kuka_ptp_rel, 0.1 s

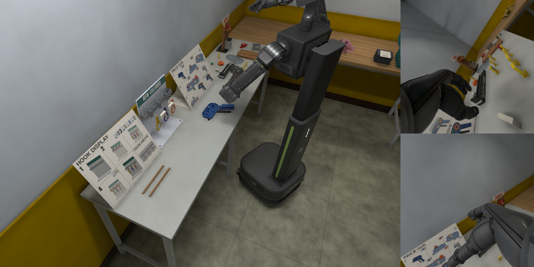R joints 120 45 -83 134 -112 70 -35, 432 -8 554, 28 79 -54, 93 -37 -7, 81, tips 13 -10 103, 18 89 104, 3 90 105, -11 90 102, -24 88 86. L joints 19 51 -61 121 -13 -32 45, 447 92 123, 50 -14 -86, -61 65 -46, 34, tips 13 -16 105, 20 -63 105, 5 -63 105, -8 -34 56, -18 -33 50. Torso joints 822. Base. Camera -675 1319 1154, 55 -45 -70, -63 -77 0

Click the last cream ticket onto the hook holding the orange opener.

L: PTP_REL {A1 1.97, A2 0.96, A3 -1.93, A4 -1.03, A5 0.86, A6 3.53, A7 -2.22}
L: GRIP(33.8)
